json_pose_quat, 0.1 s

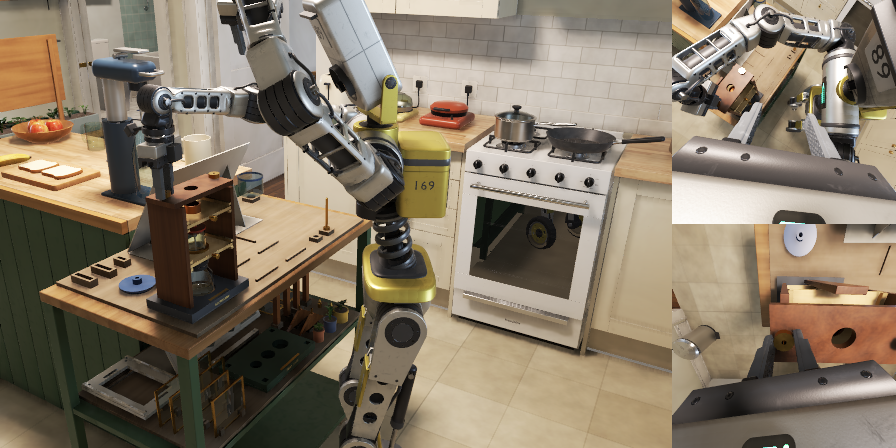R 519 57 329, 0 1 -100, -27 -96 -1, 27. L 284 120 656, -7 -57 -82, -99 13 0, 60. Base. Camera 130 1378 804, 0 -92 -38, -100 0 1
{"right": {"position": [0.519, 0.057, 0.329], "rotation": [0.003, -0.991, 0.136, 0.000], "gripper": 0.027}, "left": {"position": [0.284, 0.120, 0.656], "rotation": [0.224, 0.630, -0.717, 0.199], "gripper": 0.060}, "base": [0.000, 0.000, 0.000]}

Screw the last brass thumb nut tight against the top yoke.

{"right": {"rotation": [-0.001, -0.955, 0.298, 0.000], "gripper": 0.018}, "left": {"rotation": [0.224, 0.630, -0.717, 0.198]}}
